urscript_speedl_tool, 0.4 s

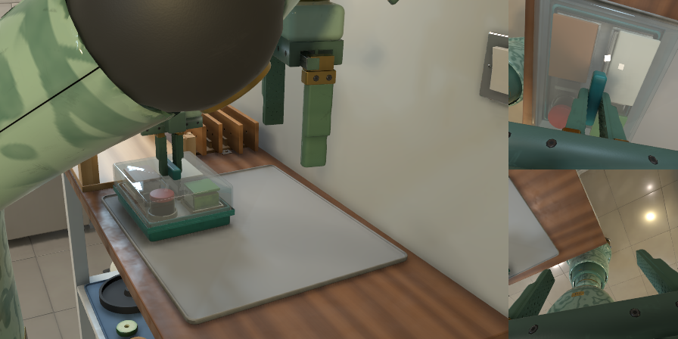R 37 181 544, 0 100 0, 26 0 -97, 110. L -145 408 1013, 1 100 -1, 88 0 47, 15. Base. Camera 503, 0 38 93, 100 -1 0

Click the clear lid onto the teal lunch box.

speedl(in_tool([0.000, 0.000, 0.000, 0.00, 0.00, 0.00]), a=5) # right
rq_move(0) # right
speedl(in_tool([0.000, -0.001, 0.001, 0.00, 0.01, 0.00]), a=5) # left
rq_move(127) # left
set_base([0.000, 0.000, 0.000])
